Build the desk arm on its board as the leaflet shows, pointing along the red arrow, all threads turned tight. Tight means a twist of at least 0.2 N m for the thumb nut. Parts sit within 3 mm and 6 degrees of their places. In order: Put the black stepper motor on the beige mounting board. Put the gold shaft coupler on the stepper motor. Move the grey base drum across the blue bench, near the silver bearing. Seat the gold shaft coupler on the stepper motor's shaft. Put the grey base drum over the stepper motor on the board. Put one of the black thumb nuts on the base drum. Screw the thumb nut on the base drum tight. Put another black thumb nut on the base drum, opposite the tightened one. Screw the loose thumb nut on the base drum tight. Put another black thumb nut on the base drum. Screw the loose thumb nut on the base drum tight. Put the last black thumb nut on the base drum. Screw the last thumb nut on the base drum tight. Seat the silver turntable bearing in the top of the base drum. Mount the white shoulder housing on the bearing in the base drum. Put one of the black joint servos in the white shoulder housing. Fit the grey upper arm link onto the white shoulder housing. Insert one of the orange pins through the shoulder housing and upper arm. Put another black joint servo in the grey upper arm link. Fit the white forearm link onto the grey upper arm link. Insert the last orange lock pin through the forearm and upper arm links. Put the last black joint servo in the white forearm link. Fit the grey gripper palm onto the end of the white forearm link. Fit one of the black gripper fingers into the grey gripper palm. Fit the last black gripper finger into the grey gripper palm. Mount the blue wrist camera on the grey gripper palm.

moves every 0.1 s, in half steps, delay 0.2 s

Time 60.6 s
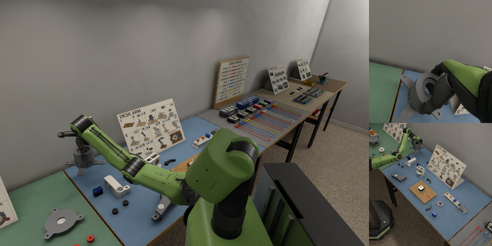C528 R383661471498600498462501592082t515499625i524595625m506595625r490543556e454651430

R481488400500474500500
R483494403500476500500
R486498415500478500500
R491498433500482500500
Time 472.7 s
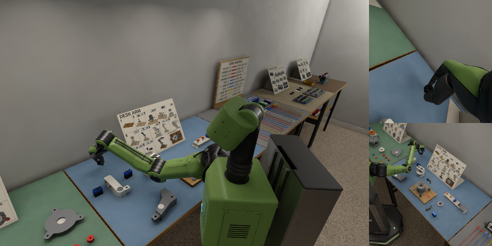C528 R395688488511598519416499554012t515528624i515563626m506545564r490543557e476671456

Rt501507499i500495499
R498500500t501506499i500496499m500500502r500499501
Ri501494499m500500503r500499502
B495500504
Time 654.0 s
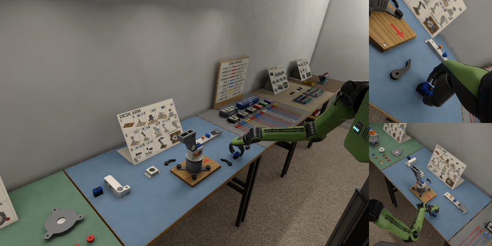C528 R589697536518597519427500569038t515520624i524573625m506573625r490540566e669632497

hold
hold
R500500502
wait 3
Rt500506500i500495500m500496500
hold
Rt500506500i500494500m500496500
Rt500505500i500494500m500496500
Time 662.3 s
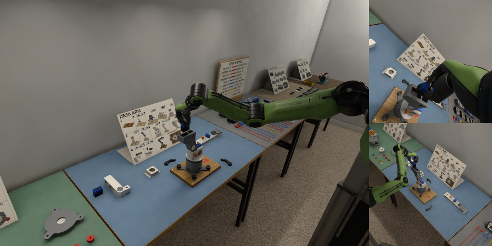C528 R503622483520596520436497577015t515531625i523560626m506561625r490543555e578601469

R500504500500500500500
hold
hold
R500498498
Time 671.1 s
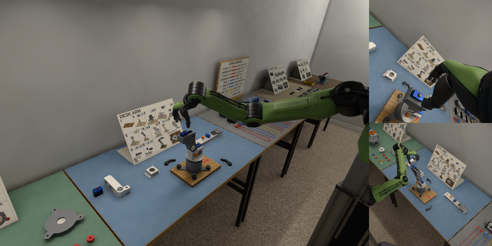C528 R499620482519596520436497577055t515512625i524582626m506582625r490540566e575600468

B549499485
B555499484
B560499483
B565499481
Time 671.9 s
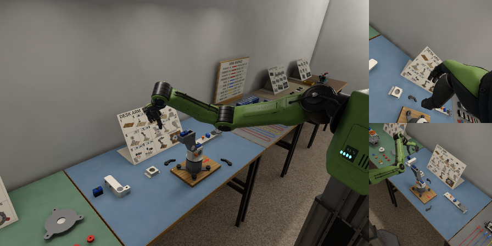C528 R467620476520596518443497582055t515512625i524582626m506582625r490540566e543600457

B577498478
B576498480
B575498479
B572499480
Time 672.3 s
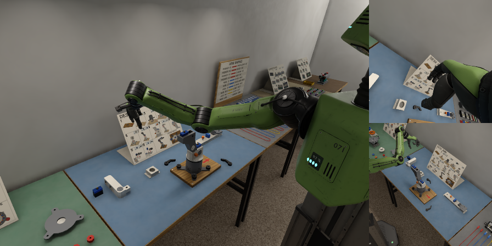C528 R446620476522596517449497586055t515512625i524582626m506582625r490540566e520600451

B568499481
B565499481
R502498498 B560499482
B555499484
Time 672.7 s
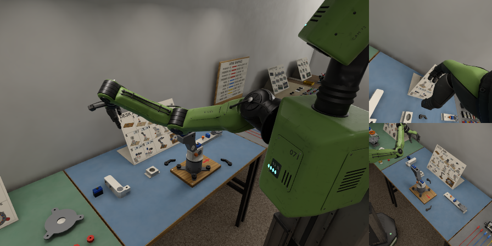C528 R424620475523596516454497589055t515512625i524582626m506582625r490540566e497600446

B548499486
B542499488
B534499491
B527500493
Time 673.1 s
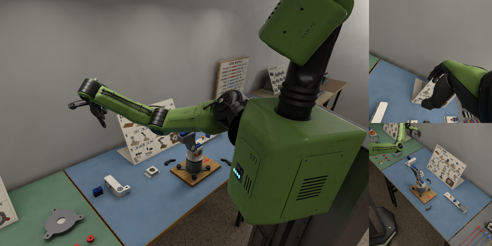C528 R409620475524596514458497591055t515512625i524582626m506582625r490540566e479600443

B518500496
B511500498
hold
hold
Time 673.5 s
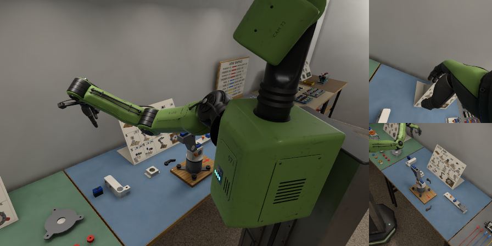C528 R401620475524596514460497591055t515512625i524582626m506582625r490540566e470600442

hold
R503524490496512504500 B500500500
R503552480493526510500
R508570474493534512500
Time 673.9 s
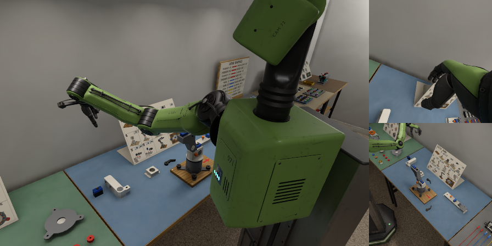C528 R401620475523596514460497592055t515512625i524582626m506582625r490540566e469600441

R512572477493536512500
R515572479493536510500
R515572479493538510500
R517570479495538510500
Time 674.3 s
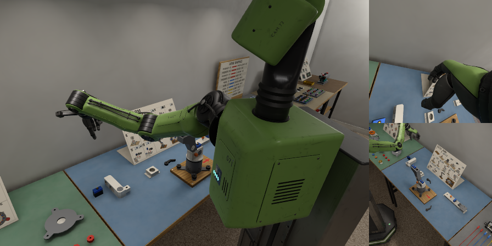C528 R402634470518598504483499599055t515512625i524582626m506582625r490540566e470605439

R520568477497536508500
R526568478499536508500
R527568480501538508500
R529566482502538506500
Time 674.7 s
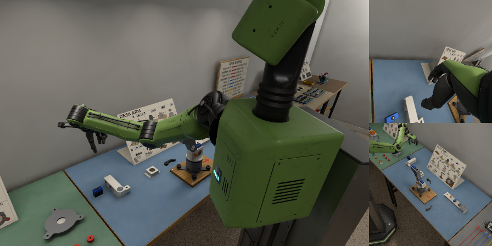C528 R405647466513599498507501600055t515512625i524582626m506582625r490540566e471610435

R529566480504538506500
R533564480506538506500
R537564480506538504500
R539560481508538505500
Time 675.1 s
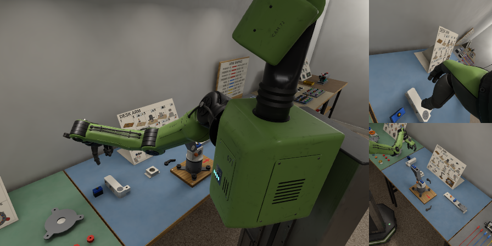C528 R412663461506600497536501593055t515512625i524582626m506582625r490540566e473616431

R541560481508536505500
R541556483510534503500
R537548484510530503500
R525528490506518502500
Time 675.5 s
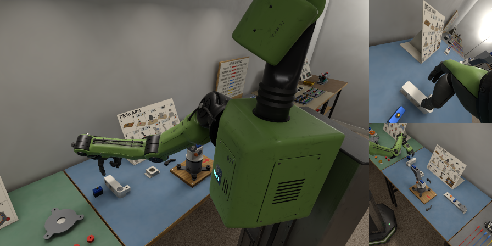C528 R418674458503600501557498582055t515512625i524582626m506582625r490540566e476621428

hold
hold
hold
hold
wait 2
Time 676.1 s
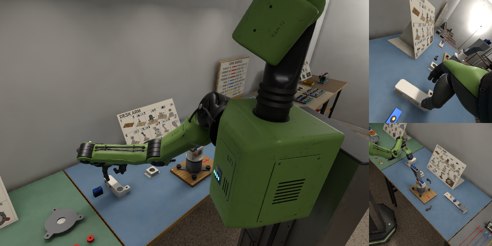C528 R424680456502600505568495573055t515512625i524582626m506582625r490540566e478624426

R500526502498502500500
R500552502496504502500
R500566500494504502500
R498560500494504504500
R500548500
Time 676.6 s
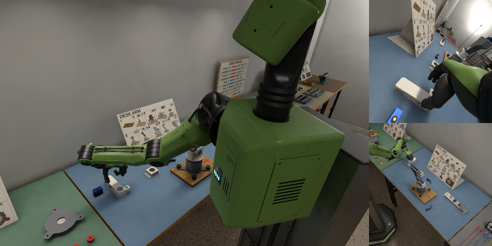C528 R424685457502600503569496572055t515512625i524582626m506582625r490540566e477624424

R500534500498502502500
R502518498498502502500
R500506498
hold
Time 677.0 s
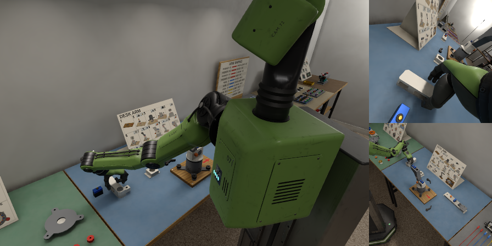C528 R424696457500600500570500571055t515512625i524582626m506582625r490540566e474623421

R500500500
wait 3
Rt500506500i500495500m500495500
hold
Rt500507500m500495500
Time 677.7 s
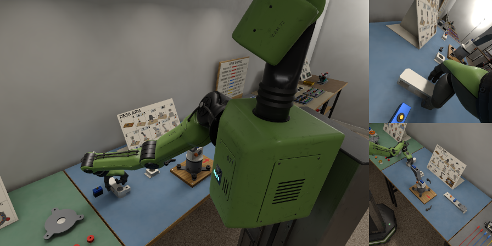C528 R424696456500600500571500571055t515512625i524582626m506582625r490540566e473623421

Rt500505500i500494500m500495500
Rt500504500i500494500m500495500
Rt500505500i500494500m500495500
Rt500505500i500493500m500495500
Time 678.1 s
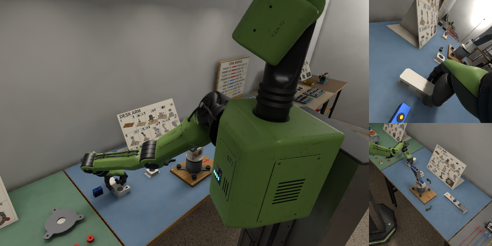C528 R424696456500600500571500571041t515519625i524575626m506575625r490540566e473623421

Rt500505500i500493500m500495500
Rt500501499i500498499m500495500
Rt500504499i500496499m500499500
Rt501517496i499491498m500495498r500500499
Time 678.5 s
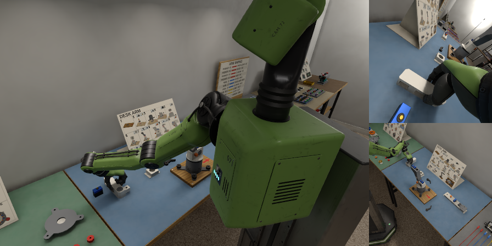C528 R424696456500600500571500571033t515522625i524569626m506570626r490540566e473623421

Rt503530491i498485496m499489495r500500497
Rt504537486i498481494m499485493
Rt504535487m499485494r500500497
Rr500500497
Ri497481494
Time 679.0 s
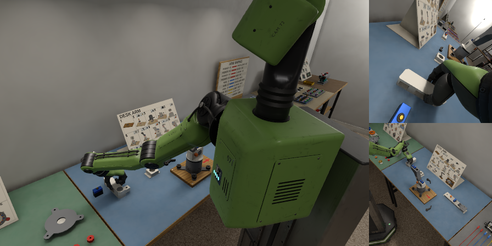C528 R424696456500600500571500571030t515524624i524568626m506569625r490540564e473623421

Rr500500497
hold
Rr500501497
R498488502500496498500
R494470504498488496500
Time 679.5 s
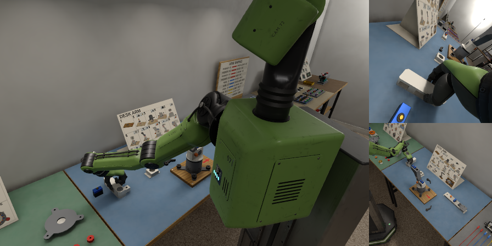C528 R424696456500600500571500571029t515524624i524568626m506569625r490540560e473623421

R487454509495474492500r500501498
R481446515487458487500
R477444520483446483500
R476444522483440479500
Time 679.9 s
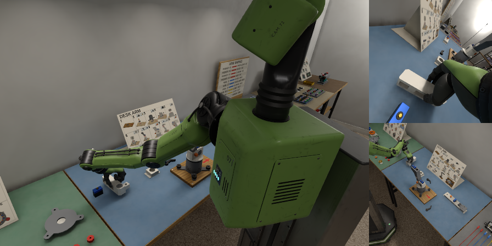C528 R422691457503600498564500577029t515524624i524568626m506569625r490542557e474623423

R478444523485438479500
R482444523486438477500
R485444521488438477500
R485444517490438477500
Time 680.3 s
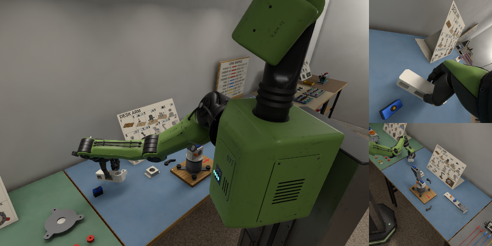C528 R418680461519598491529503596029t515524624i524568626m506569625r490542556e475620428

R483446509490438475500
R484448503492438475500
R480450495492436475500
R481452489494436476500
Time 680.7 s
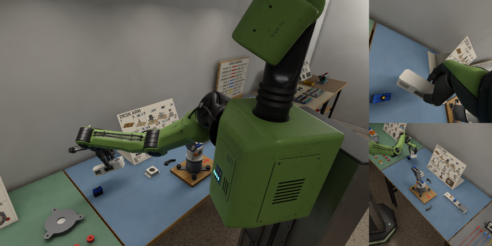C528 R416669465538592496487510599029t515524624i524568626m506569625r490542556e475617432

R477452482494438478500
R478454476496438478500
R476456470496436478500
R474458466498436478500
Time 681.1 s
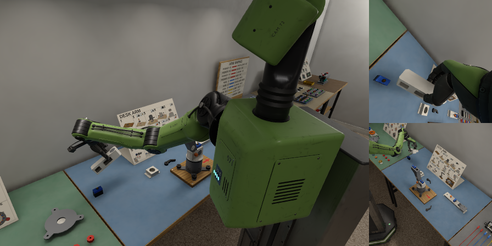C528 R413659464551586510452519585029t515524624i524568626m506569625r490542556e474616433

R473458460497436480500
R473460456499436480500
R471458452501436482500
R469458448503434484500
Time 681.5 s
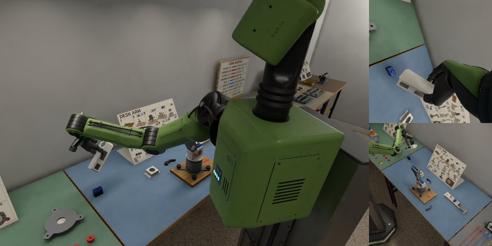C528 R407649458554577535421532552029t515524624i524568626m506569625r490542556e473616432

R470458444505434484500
R472458442507434484500
R472454444509436487500
R474456446511436487500
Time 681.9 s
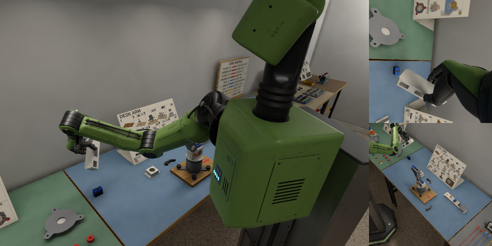C528 R401641449540570559410542512029t515524624i524568626m506569625r490542556e471617427

R475456450515436487500
R475456452517436487500
R477454456521438487500
R477456458523438488500
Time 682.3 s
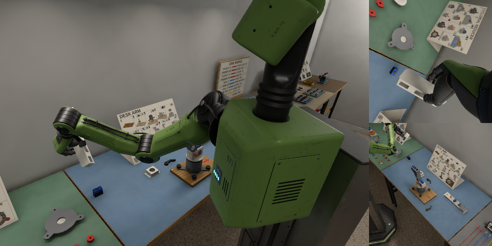C528 R395632440519563575416550480029t515524624i524568626m506569625r490542556e469618422

R479456458525438488500
R479456458527438490500t505534487i497480493r499501500
R481454461529440490500
R481456461531442492500
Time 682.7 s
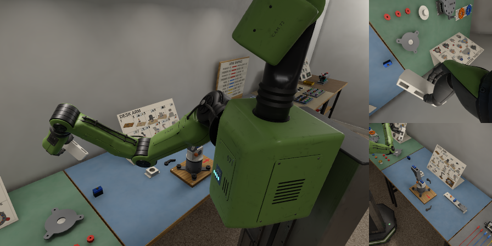C528 R388622430483549586439563452029t515524624i524568626m506569625r490542556e466619417

R480456463533442492500
R481456461537442492500
R483454461539444493500
R485456459538444495500
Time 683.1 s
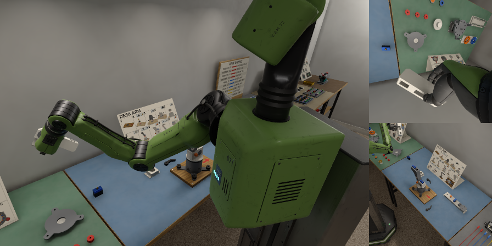C528 R383612422450533580465577447029t516524624i523568626m506569625r489543556e465620412

R485456461540446495500
R487456459542446497500
R487458459542448497500
R489458459544450499500
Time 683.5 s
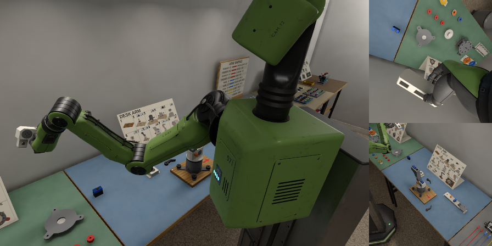C528 R378602413423516561488591461029t516524624i523568626m506569625r489543556e463620408

R491460459544452499500
R495464460542456499500
R496472470532468500500
R499486486518484501500
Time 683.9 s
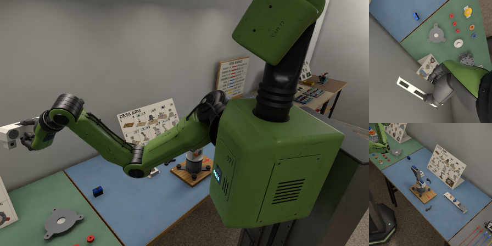C528 R375594405407504537498599485029t516524624i523568626m506569625r489543556e462620405

hold
R500500500500500500500t503534487m500485494
R500500500
B497500498
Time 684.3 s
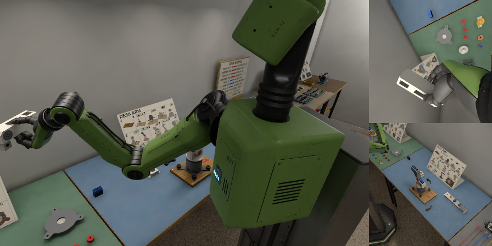C528 R374590399402499518500600503029t516524624i523568626m506569625r489543556e462620403

B487500490
B473500480
B459501469
B448502460
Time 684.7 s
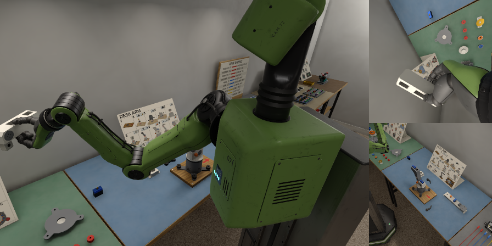C528 R375590400402499519500600503029t515524624i523568626m507569625r489543556e464620404

R512494503 B440503454
B435503453
B435503453
R500498498 B440502456
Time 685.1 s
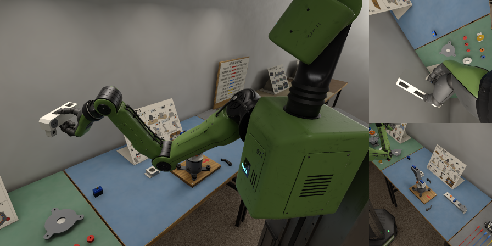C528 R402590423405499530500600503029t515524624i523568626m507569625r489543556e490620417

B447502461
B458501469
B471501478
R492502497 B486500490
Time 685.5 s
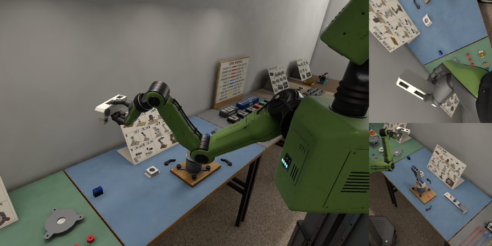C528 R438589446409499542500600503029t515524624i523568626m507569625r489543556e523620429

B491500491
R490504497 B486501479
R500502502 B474501460
B463502445
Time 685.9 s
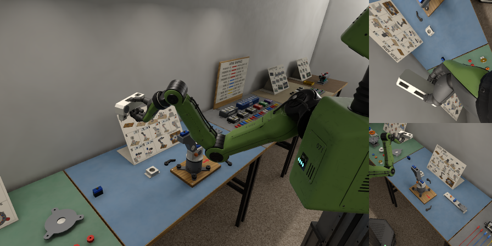C528 R449589452411499545500600503029t515524624i523568626m507569625r489543556e534620432

B456503436
R510494499500500500500 B453503430
B455503434
B460502442
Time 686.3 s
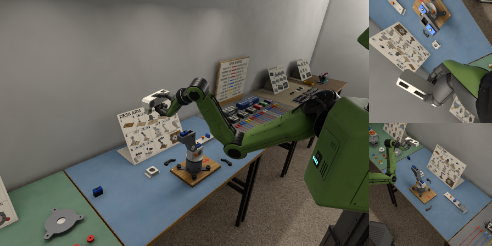C528 R479590473419499558501600503029t515524624i523568626m507569625r489543556e560620440

B469502455
B480501471
hold
R490502499
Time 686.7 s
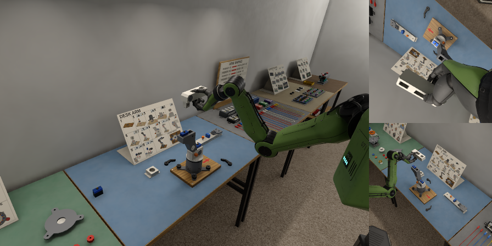C528 R517590490429499571502600502029t515524624i523568626m507569625r489543556e590620444

R488504499
hold
hold
hold
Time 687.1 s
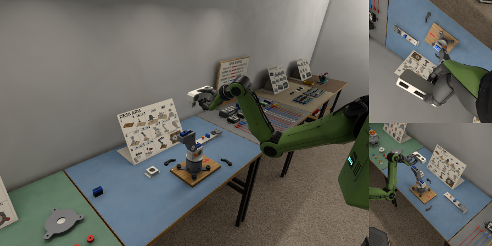C528 R520590491431500572502600502029t515524624i523568626m507569625r489543556e594620444

hold
hold
hold
hold
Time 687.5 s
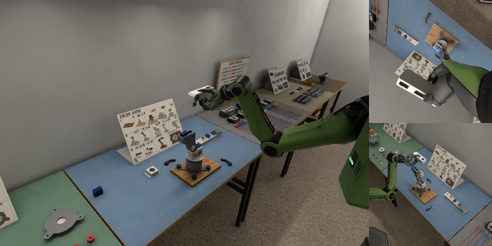C528 R521590492431499572502600502029t515524624i523568626m507569625r489543556e594620444

hold
R502504500e500506500
R500520500e500520500
R498538500e500536500
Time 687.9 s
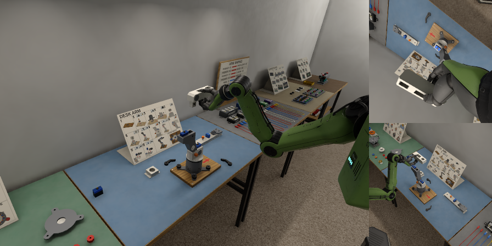C528 R521590492431500572502600502029t515524624i523568626m507569625r489543556e594620444

R498550500e502548498
R500556500e506552498
R500550498e504548498
R500544498e502544500
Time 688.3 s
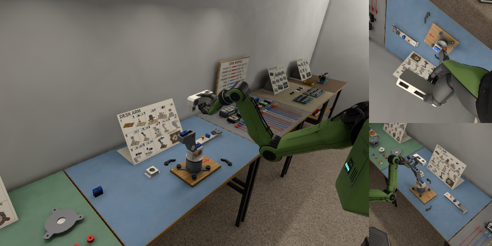C528 R521595492431500572502600502029t515524624i523568626m507569625r489543556e594627444

R500538498e498540500
R500530500e494536502
Re492520503
hold
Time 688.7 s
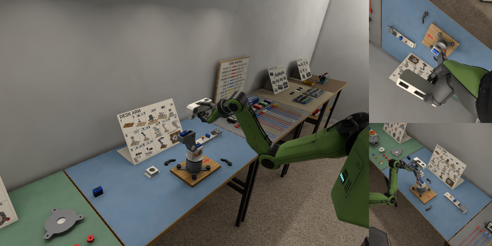C528 R521606492431500572502600502029t515524624i523568626m507569625r489543556e595636444

R500498498
hold
hold
R500522500
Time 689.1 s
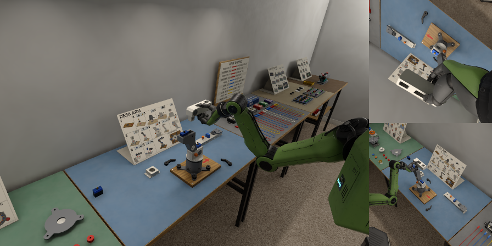C528 R521608492431500572502600502029t515524624i523568626m507569625r489543556e594639444

R498544502498500500500t505534488m499484494
R498558502
R500554502
R500546502
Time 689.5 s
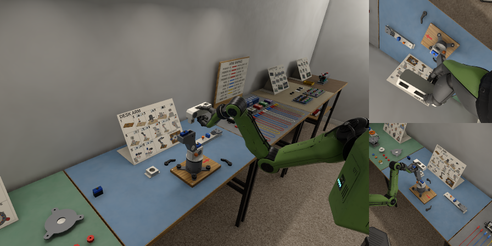C528 R521613492431500572502600502029t515524624i523568626m507569625r489543556e596641443

R500534500498500500500
R500520500
hold
hold
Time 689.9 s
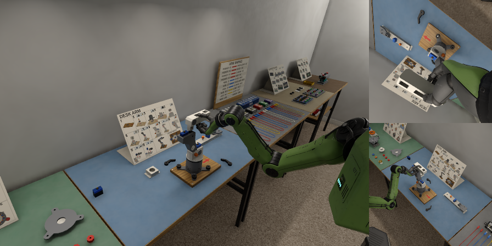C528 R520621493431500572502600501029t516524624i523568626m507568625r489543556e601645442

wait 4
R500500498502498500500
R496500498502496498500
R496500500502496498500
R498500500502498498500
